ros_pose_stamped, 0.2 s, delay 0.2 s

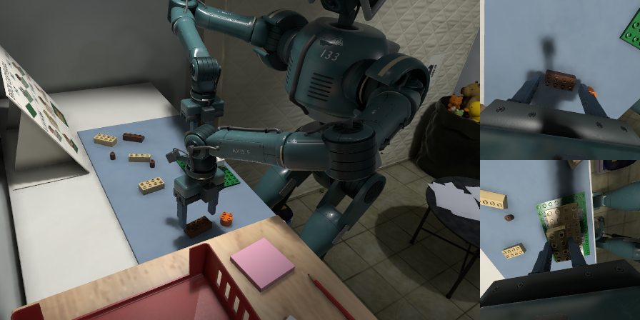R 363 -125 117, 0 -1 -100, -100 1 0, 30. L 481 103 53, 1 -1 -100, -99 -17 -1, 75. Base. Camera 795 682 659, -49 -68 -55, -85 52 11
right_pose: {position: {x: 0.3629, y: -0.1250, z: 0.1171}, orientation: {x: 0.702, y: -0.712, z: 0.001, w: 0.004}}
right_gripper: {position: 0.0305}
left_pose: {position: {x: 0.4813, y: 0.1027, z: 0.0528}, orientation: {x: 0.765, y: -0.645, z: 0.005, w: 0.000}}
left_gripper: {position: 0.0755}
base: {forward: 0.0000, left: 0.0000, turn_left: 0.000}

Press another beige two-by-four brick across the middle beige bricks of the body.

right_pose: {position: {x: 0.3631, y: -0.1236, z: 0.0990}, orientation: {x: 0.702, y: -0.712, z: 0.004, w: 0.009}}
right_gripper: {position: 0.0000}
